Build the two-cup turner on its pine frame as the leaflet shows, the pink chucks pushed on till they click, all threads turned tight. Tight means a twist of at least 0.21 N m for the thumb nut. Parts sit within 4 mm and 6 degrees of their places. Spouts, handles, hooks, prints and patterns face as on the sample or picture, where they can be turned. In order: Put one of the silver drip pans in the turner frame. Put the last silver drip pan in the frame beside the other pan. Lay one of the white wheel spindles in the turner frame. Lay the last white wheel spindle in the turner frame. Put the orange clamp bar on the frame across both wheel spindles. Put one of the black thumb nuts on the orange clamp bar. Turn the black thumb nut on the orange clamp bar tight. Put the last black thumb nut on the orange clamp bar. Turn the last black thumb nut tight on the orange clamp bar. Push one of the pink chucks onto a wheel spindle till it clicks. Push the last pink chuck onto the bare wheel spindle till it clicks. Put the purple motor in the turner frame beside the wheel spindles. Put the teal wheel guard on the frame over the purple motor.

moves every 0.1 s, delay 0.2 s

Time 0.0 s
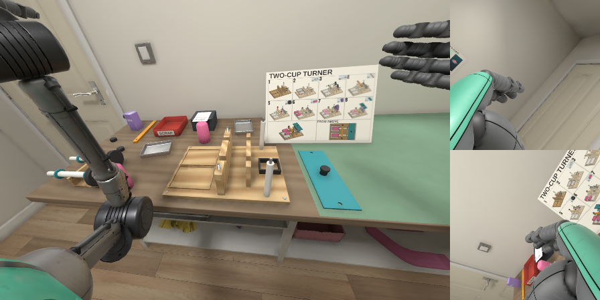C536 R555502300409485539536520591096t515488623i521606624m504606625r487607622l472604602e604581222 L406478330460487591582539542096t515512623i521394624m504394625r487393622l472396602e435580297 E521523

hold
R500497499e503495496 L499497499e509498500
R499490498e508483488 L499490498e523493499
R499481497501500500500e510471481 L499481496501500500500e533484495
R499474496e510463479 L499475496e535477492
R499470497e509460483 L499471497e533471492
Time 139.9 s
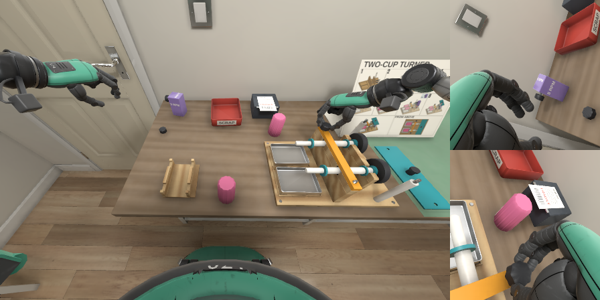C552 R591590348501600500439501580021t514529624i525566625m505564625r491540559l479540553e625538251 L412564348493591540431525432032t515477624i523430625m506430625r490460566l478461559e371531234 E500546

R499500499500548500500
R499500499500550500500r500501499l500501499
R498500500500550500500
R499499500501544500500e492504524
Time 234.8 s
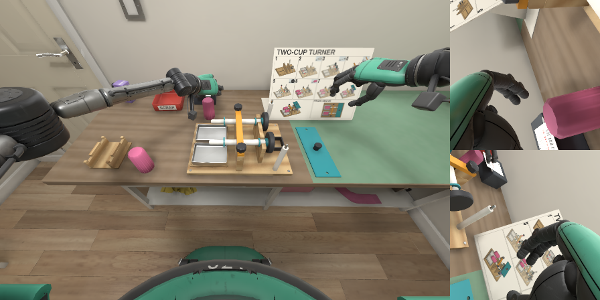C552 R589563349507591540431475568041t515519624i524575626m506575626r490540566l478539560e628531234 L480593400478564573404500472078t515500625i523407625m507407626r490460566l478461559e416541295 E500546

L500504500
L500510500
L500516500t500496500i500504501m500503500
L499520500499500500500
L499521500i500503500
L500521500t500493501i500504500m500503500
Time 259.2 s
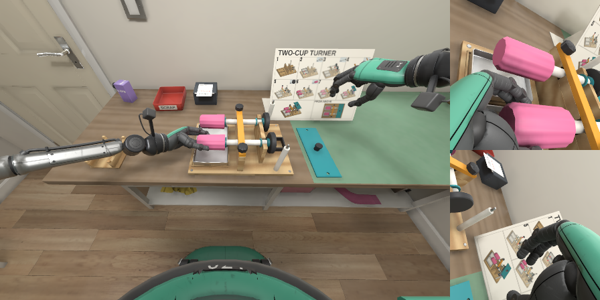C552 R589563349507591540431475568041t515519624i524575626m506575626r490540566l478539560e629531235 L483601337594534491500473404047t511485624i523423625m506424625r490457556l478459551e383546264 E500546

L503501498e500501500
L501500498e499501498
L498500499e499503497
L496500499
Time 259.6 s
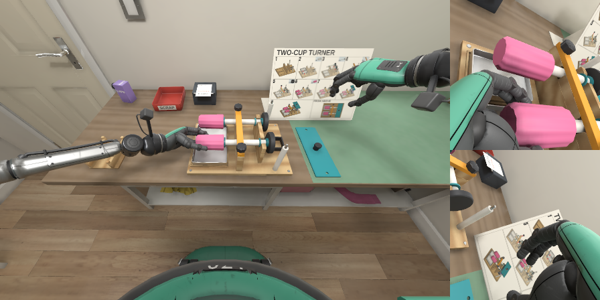C552 R589563349507591540431475568041t515519624i524575626m506575626r490540566l478539560e629531235 L482601337594533491500473404047t513485624i523423625m506424625r490457556l478459551e382548262 E500546

Lt503463490
hold
L499500500
hold
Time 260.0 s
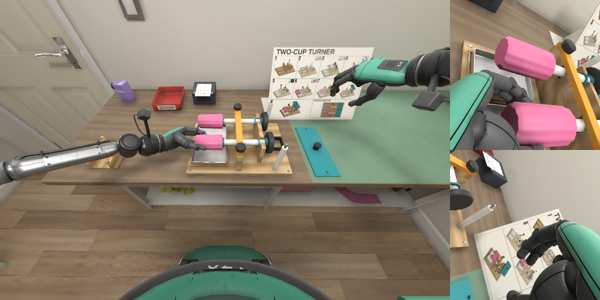C552 R589563349507591540431475568041t515519624i524575626m506575626r490540566l478539560e628531234 L480601336594533490499473404047t514485624i523422625m506424625r490457556l478459551e381548261 E500546

Lt501472494i499513498m500513496
Lt500490499i500505500m500505499
Lt500501500i500499500m500499500
Lt500501500i500499500m500499500
Lt500501500i499498500m500498500
Lt500501500i499498500m500498500
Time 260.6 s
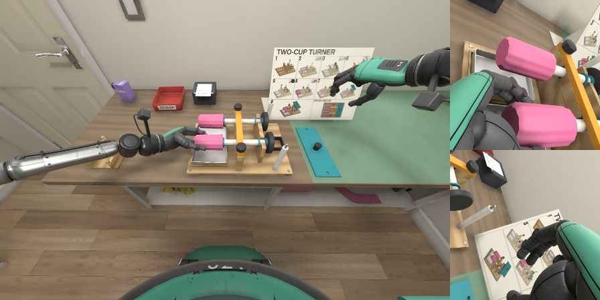C552 R589563349507591540431475568041t515519624i524575626m506575626r490540566l478539560e628531234 L480601336594533490499473404051t515487624i524421625m506422625r490457556l478459551e381548261 E500546

Lt500506500i500494500m500494500r500501501l500501501
Lt500510500i500489500m500490500r500501504l501503503
Lt500508500i501491500l500502505
Lt500504500i500496500r500501507
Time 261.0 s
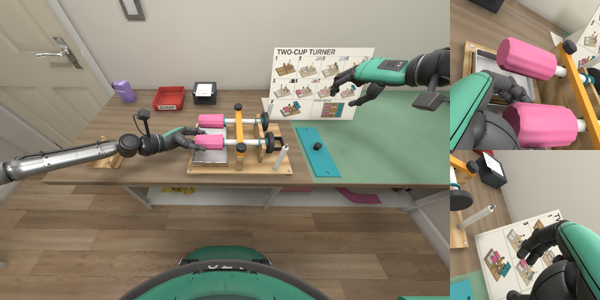C552 R589563349507591540431475568041t515519624i524575626m506575626r490540566l478539560e628531234 L480601336594533490499473404058t514491624i523417625m507418625r490458557l478459551e381548260 E500546

L499499500t501500500l500500503
L495498500i500501500r500501505l500499503
L490496501
L482493502l501500502
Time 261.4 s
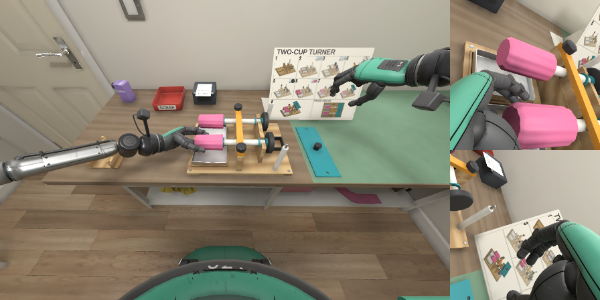C552 R589563349507591540431475568041t515519624i524575626m506575626r490540566l478539560e628531234 L480601336594533490499473404071t515497624i523410625m507411625r490459564l478461556e381548260 E500546

L477491503l501501502
L478491503l500500501
L485493502l500500501
hold
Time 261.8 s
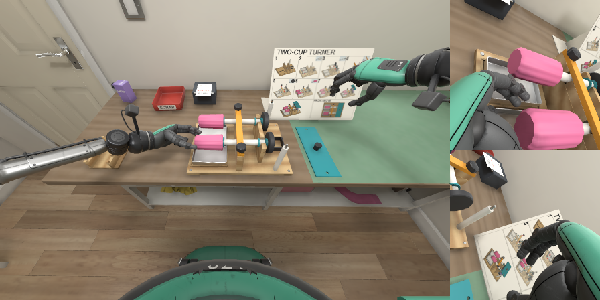C552 R589563349507591540431475568041t515519624i524575626m506575626r490540566l478539560e628531234 L472598337594533490499473404070t515496624i523411625m507411625r490460566l479461559e379548256 E500546

L498499500
hold
hold
L499495503501501503500
L497490508502502507500
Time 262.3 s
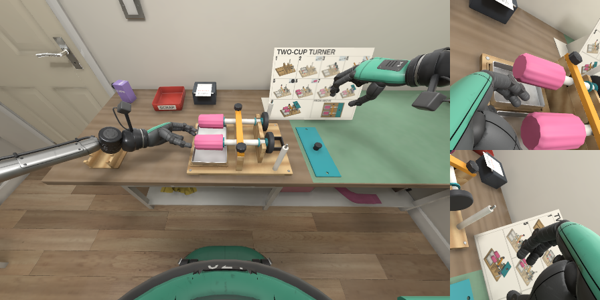C552 R589563349507591540431475568041t515519624i524575626m506575626r490540566l478539560e628531234 L469597338594533490499473404070t515496624i523411625m507411625r490460566l479461559e377548254 E500546

L494484514504503512500
L491482519505504516500
L489480523505505518500
L488482524505505518500
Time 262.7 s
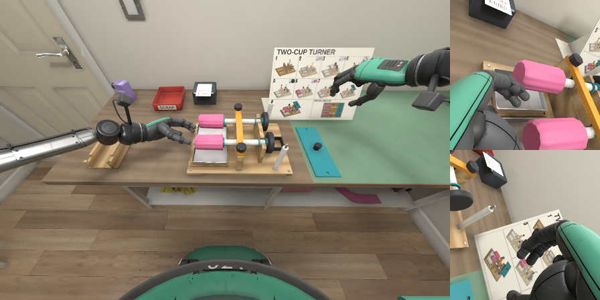C552 R589563349507591540431475568041t515519624i524575626m506575626r490540566l478539560e628531234 L468594340590542489499476403070t515496624i523411625m507411625r490460566l479461559e378544256 E500546

L489484525505505518500
L489485525505504518500e508486517
L489485525505505518500e510486519
L489486525505505518500e512487520
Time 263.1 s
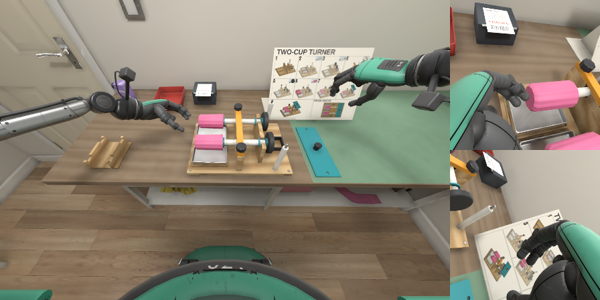C552 R589563349507591540431475568041t515519624i524575626m506575626r490540566l478539560e628531234 L463587350576564486497482402070t515496624i523411625m507411625r490460566l479461559e380539262 E500546

L489488525505505518500
L489489525506505518500
L489491525506505518500
L489492526506505518500
